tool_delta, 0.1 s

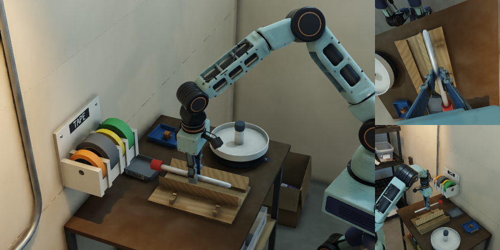R 10 1060 1325, 2 99 10, -41 10 -91, 14. Base. Camera 1176, -1 56 83, 100 1 0

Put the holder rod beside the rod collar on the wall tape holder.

R486483461492499516486 B500500500
